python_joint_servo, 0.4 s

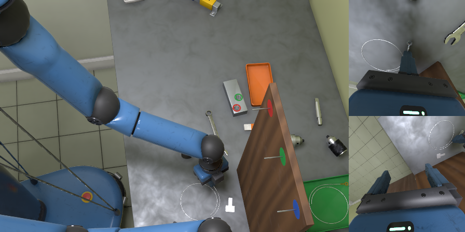R joints -15 31 78 0 -109 15, 593 -80 221, 0 0 -100, 0 100 0, 94. L joints -3 21 56 6 -72 -44, 569 167 19, 10 -10 -99, 72 70 0, 0. Torso joints 766. Base. Camera 550 -280 1485, -9 40 -91, 98 21 0
right.servo_j([-0.259, 0.538, 1.362, 0.000, -1.900, 0.259])
right.gripper.move(0.094)
left.servo_j([-0.057, 0.371, 0.981, 0.098, -1.251, -0.767])
left.gripper.move(0.000)
torso.move(0.766)
base.move(0.000, 0.000, 0.000)

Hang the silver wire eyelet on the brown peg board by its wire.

left.servo_j([-0.058, 0.325, 1.215, 0.094, -1.438, -0.748])
